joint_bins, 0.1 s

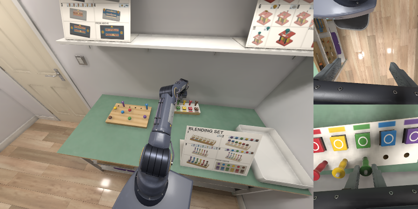R joints 78 57 -31 37 31 63 -26, 94 -847 895, 4 -13 -99, 95 30 0, 26. L joints -7 -8 7 127 -20 67 23, 278 209 1109, 0 0 -100, 0 100 0, 110. Torso joints 590. Base. Head -67 46. Camera 2 -76 1606, 27 -64 -72, -92 -39 0

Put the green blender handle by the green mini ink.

128 128 128 128 128 128 128 98 128 128 128 128 128 128 128 255 128 128 128 128 128 128
